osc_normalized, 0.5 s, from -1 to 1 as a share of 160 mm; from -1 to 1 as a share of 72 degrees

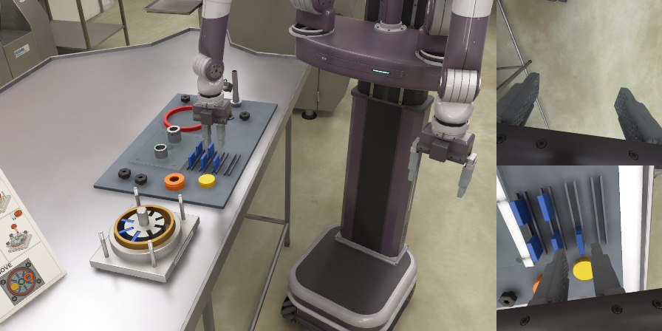R 404 -289 910, 1 0 -100, -34 94 0, 30. L 372 309 995, 0 0 -100, 0 100 0, 94. Base. Camera 1281 506 1630, -65 -51 -56, -59 80 -3

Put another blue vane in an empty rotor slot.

[0.015, 0.009, -0.004, -0.001, 0.003, 0.000, 0.37, 0.016, 0.010, -0.009, 0.000, 0.002, 0.000, -1.00, 0.010, 0.004, 0.000]
